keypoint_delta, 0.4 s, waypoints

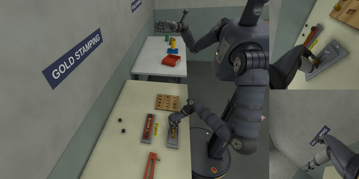R 169 269 887, -27 -17 -95, -93 -20 31, 96, tips 15 -12 123, 21 106 124, 4 106 125, -13 107 122, -28 104 102. L 193 838 566, -9 94 -32, 97 1 -23, 4, tips 15 -32 125, 17 -58 126, 6 -45 63, -10 -43 56, -22 -42 50. Base. Camera 1726, -6 65 76, 100 9 0

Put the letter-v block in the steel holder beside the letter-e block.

R500500500 L500500500504500499496500501t500503500i500498500m500500501r500500500l501500500 B500500500
